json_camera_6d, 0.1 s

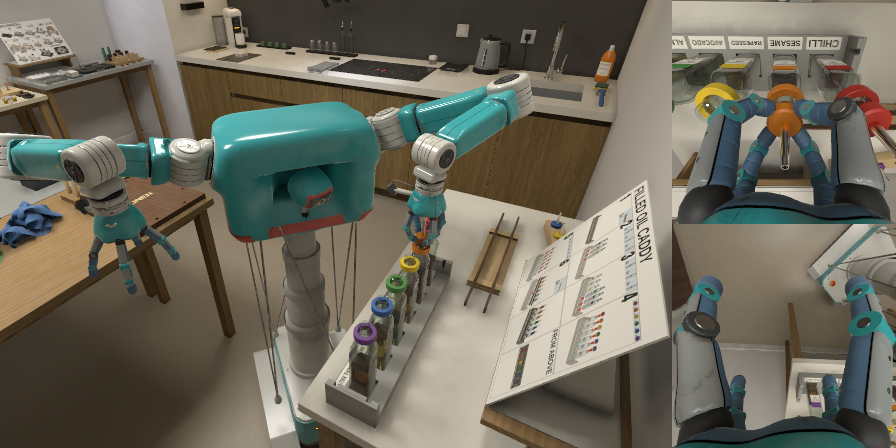R -386 75 761, 2 82 57, 95 -20 25, 126, tips 0 -73 123, 72 0 123, 0 72 123, -72 0 123. L 206 29 943, 2 82 57, -27 -54 80, 26, tips 0 20 122, 20 0 122, 0 -19 122, -20 0 122. Base. Camera 1627, -2 -82 -57
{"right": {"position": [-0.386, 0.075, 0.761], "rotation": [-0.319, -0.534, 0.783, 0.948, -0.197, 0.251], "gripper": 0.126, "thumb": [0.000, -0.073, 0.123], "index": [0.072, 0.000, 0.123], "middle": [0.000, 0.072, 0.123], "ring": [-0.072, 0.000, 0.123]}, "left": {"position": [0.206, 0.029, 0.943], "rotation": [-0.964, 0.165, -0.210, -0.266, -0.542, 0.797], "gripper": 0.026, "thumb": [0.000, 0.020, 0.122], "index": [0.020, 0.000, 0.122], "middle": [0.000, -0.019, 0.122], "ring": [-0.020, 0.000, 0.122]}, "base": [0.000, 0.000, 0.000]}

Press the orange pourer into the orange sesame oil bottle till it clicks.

{"right": {"position": [-0.386, 0.076, 0.761], "rotation": [-0.319, -0.535, 0.782, 0.948, -0.197, 0.251], "gripper": 0.126, "thumb": [0.000, -0.073, 0.123], "index": [0.072, 0.000, 0.123], "middle": [0.000, 0.072, 0.123], "ring": [-0.072, 0.000, 0.123]}, "left": {"position": [0.207, 0.028, 0.943], "rotation": [-0.964, 0.166, -0.209, -0.267, -0.546, 0.794], "gripper": 0.012, "thumb": [0.000, -0.001, 0.109], "index": [-0.013, 0.000, 0.100], "middle": [0.000, 0.012, 0.101], "ring": [0.012, 0.000, 0.101]}, "base": [0.000, 0.000, 0.000]}
